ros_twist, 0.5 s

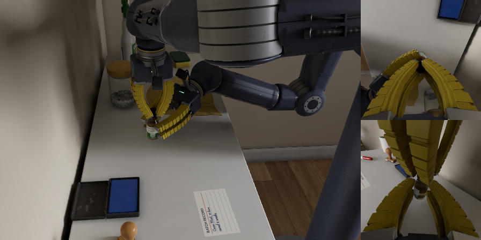R 604 6 72, 66 71 -26, 73 -68 1, 28. L 602 3 120, 0 0 -100, 97 26 0, 5. Camera 574 732 596, -5 -82 -56, -100 5 2

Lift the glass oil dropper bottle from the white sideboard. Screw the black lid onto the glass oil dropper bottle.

right_twist: {linear: {x: 0.000, y: 0.000, z: 0.000}, angular: {x: 0.00, y: 0.00, z: 0.00}}
right_gripper: {position: 0.000}
left_twist: {linear: {x: 0.000, y: 0.000, z: -0.001}, angular: {x: 0.00, y: 0.00, z: -2.07}}
left_gripper: {position: 0.000}
